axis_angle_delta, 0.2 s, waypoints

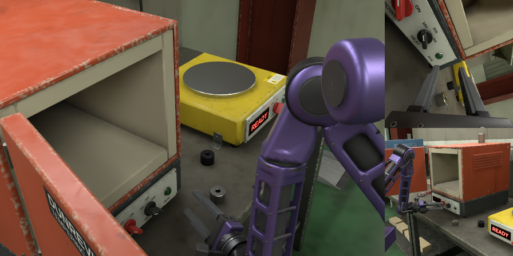R 329 355 93, 93 37 -6, 23 -44 87, 37. Camera -319 457 741, 82 -13 -56, -16 -99 0

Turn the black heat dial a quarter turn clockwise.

position: -2.5 2.0 -1.0; rotation: 0.07 -0.23 0.97 4.6
